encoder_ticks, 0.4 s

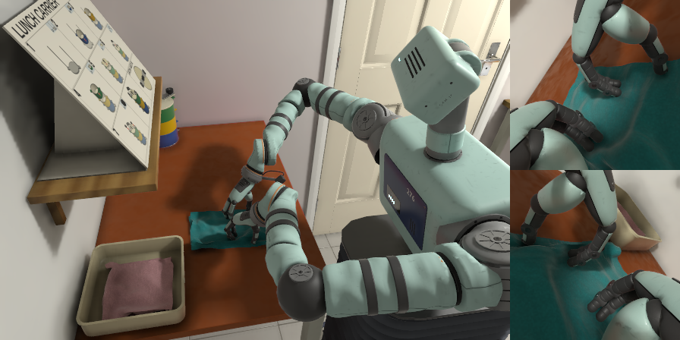R joints 49 83 -54 128 65 -53 56, 457 -240 13, 0 0 -100, 88 48 0, 44, tips 13 11 105, 18 68 105, 3 67 105. L joints 92 16 -83 95 65 -86 105, 455 -146 13, 1 -1 -100, -89 46 -1, 43, tips 12 -12 105, 18 -67 105, 3 -68 105. Torso joints 177. Base. Camera 527 540 753, -12 -80 -59, -99 14 1
2605,2997,1435,3507,2790,1440,2684,44,13,11,105,18,68,105,3,67,105,3092,2225,1106,3133,2793,1073,3247,43,12,-12,105,18,-67,105,3,-68,105,177,0,0,2048

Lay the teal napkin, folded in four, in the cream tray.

2602,2995,1433,3503,2788,1445,2680,24,13,17,105,18,63,105,3,62,105,3089,2223,1104,3128,2788,1078,3243,33,13,-17,105,18,-62,105,3,-62,105,176,0,0,2048
